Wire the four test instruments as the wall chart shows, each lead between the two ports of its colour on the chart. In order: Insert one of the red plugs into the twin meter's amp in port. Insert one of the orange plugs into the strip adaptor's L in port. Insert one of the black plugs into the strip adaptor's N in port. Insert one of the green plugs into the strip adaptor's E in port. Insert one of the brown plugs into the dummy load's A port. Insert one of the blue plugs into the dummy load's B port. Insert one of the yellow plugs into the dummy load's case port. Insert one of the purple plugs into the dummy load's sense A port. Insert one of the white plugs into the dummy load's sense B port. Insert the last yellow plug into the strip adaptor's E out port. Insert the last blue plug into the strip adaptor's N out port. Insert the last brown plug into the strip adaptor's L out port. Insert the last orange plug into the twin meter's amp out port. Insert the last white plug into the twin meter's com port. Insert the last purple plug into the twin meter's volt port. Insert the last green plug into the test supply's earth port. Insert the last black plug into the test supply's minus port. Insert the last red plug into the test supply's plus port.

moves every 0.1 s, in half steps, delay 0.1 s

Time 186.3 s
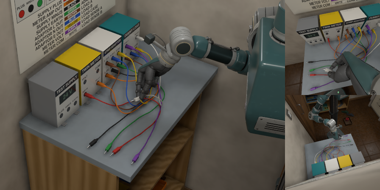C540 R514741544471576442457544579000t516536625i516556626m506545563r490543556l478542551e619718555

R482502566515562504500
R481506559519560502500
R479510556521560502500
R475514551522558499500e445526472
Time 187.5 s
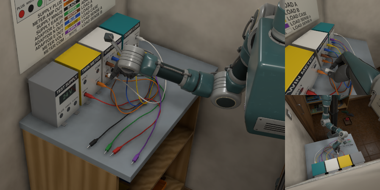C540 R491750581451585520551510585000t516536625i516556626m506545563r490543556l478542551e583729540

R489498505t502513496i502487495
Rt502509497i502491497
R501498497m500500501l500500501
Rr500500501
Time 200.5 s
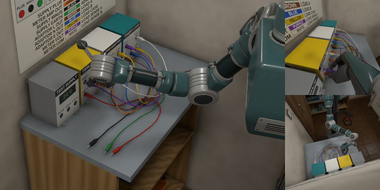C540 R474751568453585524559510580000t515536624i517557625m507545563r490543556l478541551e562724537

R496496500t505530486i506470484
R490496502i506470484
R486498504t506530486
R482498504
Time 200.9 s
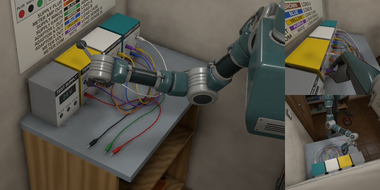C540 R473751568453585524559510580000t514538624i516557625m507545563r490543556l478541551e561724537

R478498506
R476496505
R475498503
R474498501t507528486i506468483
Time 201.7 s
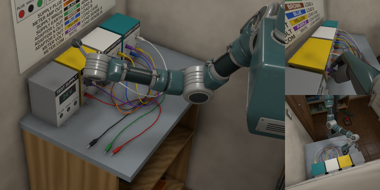C540 R470750569454585525560509579000t509541622i516560626m507545563r490543556l478541551e558722536

hold
R496498495
R506498493t507519492i504473488
R507498492t502507498i501491497
R507492490498496501500t499500500i499501500
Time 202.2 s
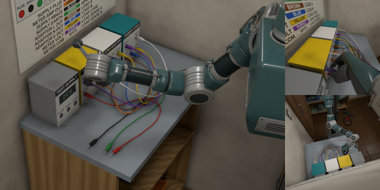C540 R471751569453585525559509580000t511540622i517560626m507545563r490543556l478541551e559723536

R512470488496490502500t498499500i499501500e516500517
R519448485495482504500t499498499i500500499e526500528
R525448482490466507500t500497500i500500499m500500501
R523466478484452509500t503493501i499504499m500500502r500500503l500499501
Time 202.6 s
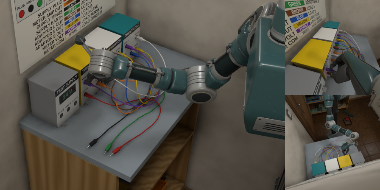C540 R473744566449584518551513585000t509539622i516561626m507545563r490543556l478541551e565724541

R521486473480444509500t504493502i499503500m500499507r500498506l501498505
R518500467479442507500t504494502m500499505r500496505l501499504
R515508465480440505500t503496501m500498505r500498505l501499503e564496539
R515512465481440502500i500499500m500499504r500499504l500499505e557488542
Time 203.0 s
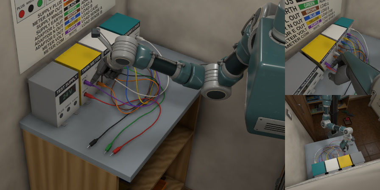C540 R476741560444582488519526595007t513532624i515565626m507544568r490541561l478540555e576725546

R515512466482440499500r500501503e545484541
R515510466484440499500r500500502l500500503e535482539
R514510463486440498500m499501502
R515512460488440497500t500501501i500498500m499501502
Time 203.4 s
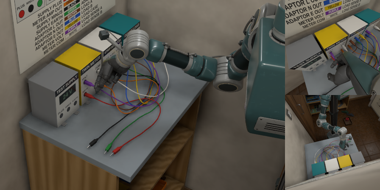C540 R480744552456578456479539590008t515530624i515564626m507543572r490541565l478539559e586722554

R517514455495438498500t501504499i501494498
R520514449500438500500t500501500i500499500
R525516440507440506500m500500501
R529520434514444516500
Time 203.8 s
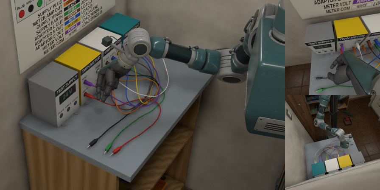C540 R484746542481576438444543570004t515533624i516560625m506543574r490540566l478539559e589719559

R534532430519452527500
R536542430523460536500
R531558442522470538500
R523568459519480537500
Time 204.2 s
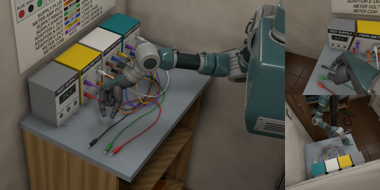C540 R491753529489581443416524549007t515531624i516563626m506543574r490540566l478539559e598719559

R514568474512488525500
R509556485
R503534492500500504500
R502516495
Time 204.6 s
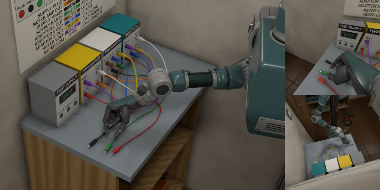C540 R494766523480584449409503541007t515531624i516563626m506543574r490540566l478539559e607722553

R501504497500500500500
R502500499
hold
hold
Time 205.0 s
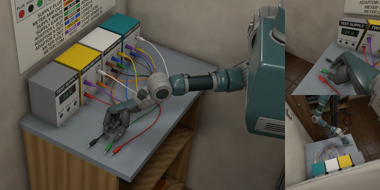C540 R494768523479583449409503541007t515531624i516563626m506543574r490540566l478539559e608722553

R501506497502498499500
R499514498
R498518496
R499516494
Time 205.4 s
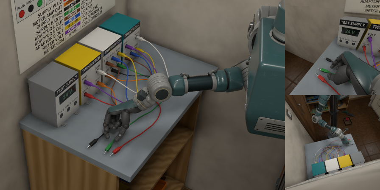C540 R494770523480584449409503541007t515531624i516563626m506543574r490540566l478539559e607722553

R498512486
R493504479
R492500477
R493500481
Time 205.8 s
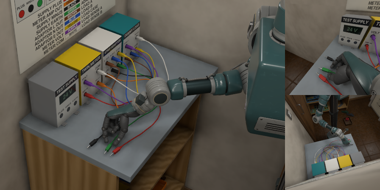C540 R493772520480584449409503540007t515531624i516563626m506543574r490540566l478539559e605724550

R497502488
R499504494
hold
hold
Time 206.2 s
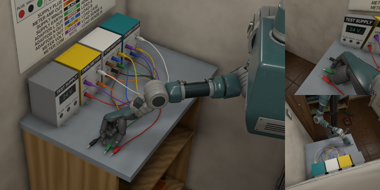C540 R492773518480584449409503541007t515531624i516563626m506543574r490540566l478539559e605725548

Rt500502500i500496500
Rt500505500i500494500
Ri500493500
Rt500504500i501493500
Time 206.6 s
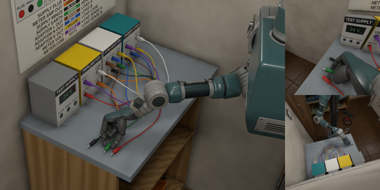C540 R492773518480584449409503541001t515534624i516559626m506543574r490540566l478539559e605725548

Rt500502499i501495498
Rt501508497i502490496m500500498r500500499l501500499
Rt501514495i502486494m500500497r500500497l501500497
Rt501509497i501492497m500500497
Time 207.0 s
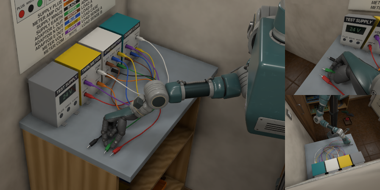C540 R492773518480584449409503541000t515534624i516556626m506543573r490540565l479539559e605725548

Rt501507498i501494498m500500497r500500497l501500497
Rm500500497r500500497
Rm500500497l500500498
Rm500500497r500500497l500500498
hold
R501494497m500500497r500501498l500501499
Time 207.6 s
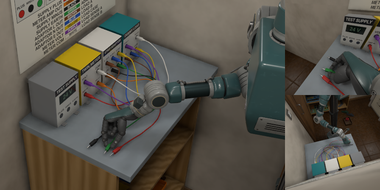C540 R492773518480584449409503541000t515535624i516556626m506544568r490540559l479539554e605725548

R504464498498502496500
R508428498495504489500
R513408500487512473500t501508498m500501498r499501499l500501499
R514408507480522461500t501509497i501491497
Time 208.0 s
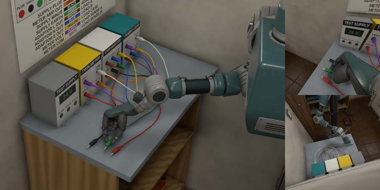C540 R493766518482583448409507542000t515535624i516556626m506544566r491541558l479540553e605724550

R506424528476534458500t501511497i502490496m500501498r500501498l500501498
R497444550477542464500t501512496i502488495
R490470560482552475500t501514496i502487495r500501499l500501499e474498505
R488488560487558486500t502515495i502485494
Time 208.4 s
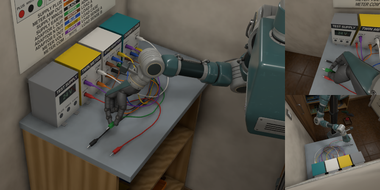C540 R494751524491578438427537557000t515535624i516556625m506545563r490542557l478541551e597723553

R487500552496560495500r499501499
R487506543504562500500
R489512534511562504500
R488516527515562504500
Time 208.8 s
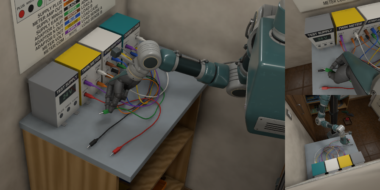C540 R489750537466577446463542583000t515536624i516556625m506545563r490543556l478542551e595727545

R489522520519560502500
R488526517521560502500
R488532512522560501500
R485534507523560498500e453514440
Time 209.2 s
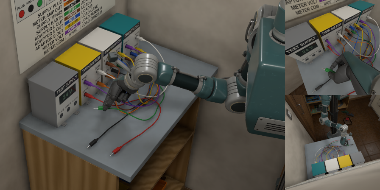C540 R486755543447581475501530595000t515536624i516556625m506545563r489543556l478542551e590732532

R480534505523558494500e436500472
R475534507523556492500e422488498
R465526514519546493500e417484496
R456518520514532496500t502510497i502490497m500500499e421484486
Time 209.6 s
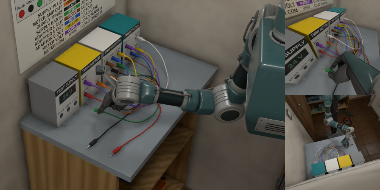C540 R482763546448584510541514590000t515536624i516556625m506545563r489543556l478542551e575731528

R454508524507518497500t501506498i501494498e434482491
R457502522t501507498i501493498m500499500r500500501
R472498515t501509498i501491497
R487498506t501507498i501493498m500500501
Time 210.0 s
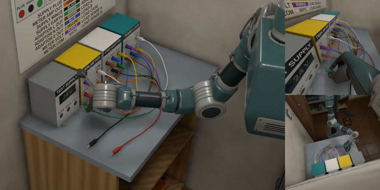C540 R473765552451585520551509586001t515535624i516557626m506545563r490543556l478542551e566728527

hold
Rm500500501l501499501
Rt501506498
hold
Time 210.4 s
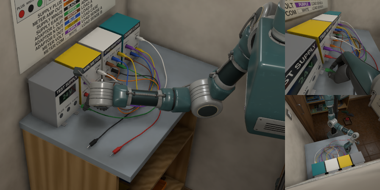C540 R471764553451585520551509586000t515535624i516557626m506545564r490543557l478541552e564728527

Rt501507498i501492497
R498498501497502499500t501508498i501491497
R495498503m500500499l500501499
R493498503497502499500r500500499
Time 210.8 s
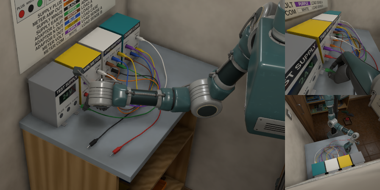C540 R471765553451585519551510585000t515535624i516557626m506544564r490543557l478541552e564728527

R493500503
R491500504
R491498504
R491498504
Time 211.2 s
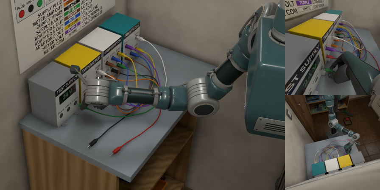C540 R469765554452585519552510585000t515535624i516557626m506544563r490543556l478542551e561727527

R493498503
R491498504t502510497i502490497
Rt503511496i502488495
Rt503513496i502486495
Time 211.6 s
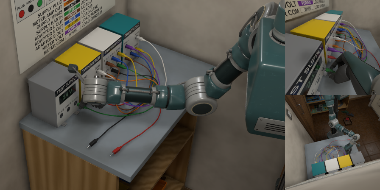C540 R467765555452586519552510585000t514536624i516557626m506544563r490543556l478542551e559726527

Rt504515495i503484494
Rt504517494i503483493
Rt504521492i504478490
R497498499t505528487i506471485
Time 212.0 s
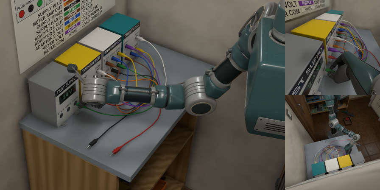C540 R467765555452586519552510585000t515536624i516556626m506544563r490543556l478542551e559726527

R496498500t505527488i505473486r500501500
R490496502t505529486i506470484
R486496504
R482496504501500502500
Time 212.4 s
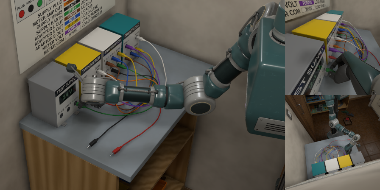C540 R466765556452586519552510585000t513537623i516557625m506544563r490543556l478542551e558725527

R478498504t507528487
R474496505
R474496505
R476496500t506528487
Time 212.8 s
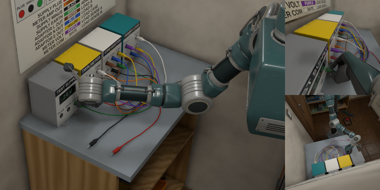C540 R464765557453586520553510584000t512538623i516557626m506544563r490543556l478542551e556724527

R476496500
R478496499
hold
hold
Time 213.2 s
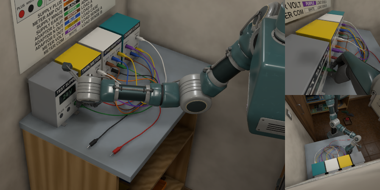C540 R463764557453586520553510584000t509540622i516559626m506544563r490543556l478542551e554723526

R494496496
R505496491t507520492i505474489
R507496492t502507498i502491497
R508492490t499500500i500501500
R512470488499490503500t499499500i500501500
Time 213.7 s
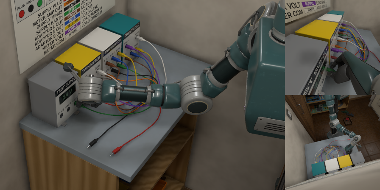C540 R464764556452585520552510585000t510539623i516560626m506544563r490543556l478542551e556725526

R518446487497480503500t499498499i500500499e530508528
R521440488494464505500t500497500i500501499m500500501e547510545
R519448489491450504500t502494501i499504499m500498504r500500503l500500503e557508553
R518458485488440503500t504494502i499503500m500499507r500498506l501498505e560504554
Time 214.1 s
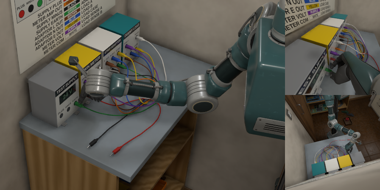C540 R466756553448585511540513591000t510537622i516561626m506544563r490543556l478542551e563726531

R515464480488438503500m500500505r500496505l501498506e556498556
R516472473490438502500t503497501m500500503r500498505l500499503e552492555
R515478466492438502500i500499500m500500502r500499503l500500502e547488553
R516484462492438502500m500500502l500500502e540484550
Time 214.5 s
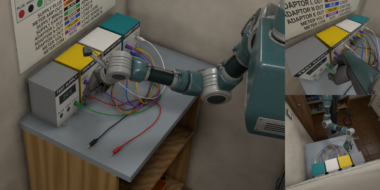C540 R470748548450583477493522597007t514531624i515564626m507543570r490540563l478540557e577725545

R514492458494438501500m500500502r500500502e535482548
R516502453498438501500m500500502e532480545
R519510445502438504500m500500502l501499501
R523526435509442509500m500500502
